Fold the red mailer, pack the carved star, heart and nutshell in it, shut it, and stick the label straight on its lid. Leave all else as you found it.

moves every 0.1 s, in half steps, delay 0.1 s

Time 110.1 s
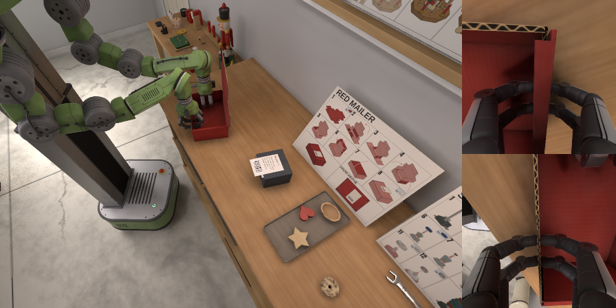C557 R447713436504600499599496510000t518494630i518508630m482509627r482494630e376655400 L461721478499600500488500599007t518511628i518488628m482488628r482511629e384662481

L504476500491504489500
L507480501486504480500
L508488502482506473500r500499499
L510492501480508470500
L510494501480508470500r500499499
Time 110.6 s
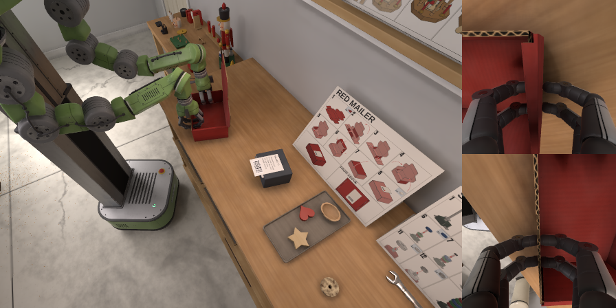C557 R447713436504600499599496510000t518494630i518508630m482509628r482494630e376655400 L463716478515598489493512599010t518512627i518486628m482487628r482512629e378664483

L508494502480506470500r500499498
L508494502479506471500r500498498
L510494501480508470500i500501499m500500499
L510494501480508470500i500502499
L510496501480508470500m500501499
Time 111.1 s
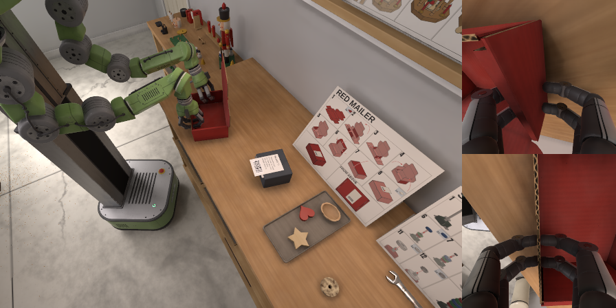C557 R447713436504600499599496510000t518494630i518508630m482509627r482494630e376655400 L466714478538588471504529596010t518512627i518486628m482487628r482512628e367669485

L511494503480506470500r500497499
L508494502482506473500
Rm500482487 L505496501490504483500i500503499m500503498
Lr500497499
Li500504498m500504497
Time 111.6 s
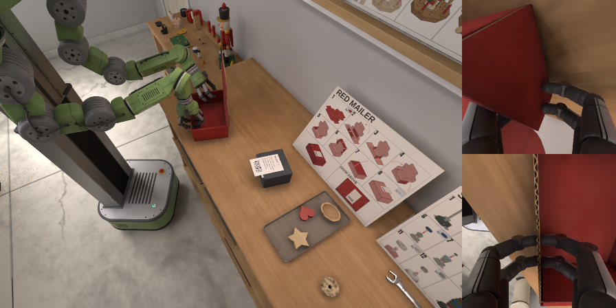C557 R447713436504600499599496509000t518494630i518508630m482508627r482494630e376655400 L469713478555571456518541589011t518512627i518485628m482485629r482512628e360673486

Lm500505497
Lt500500502i500503500m500503499r500498501
Lt500494499i500511496m500512495r500490496
Lt500488494i500519489m500520488r500482489
L500498500498500501500t500486492i500522486m500523485r500479486
Lt500487492m500522485
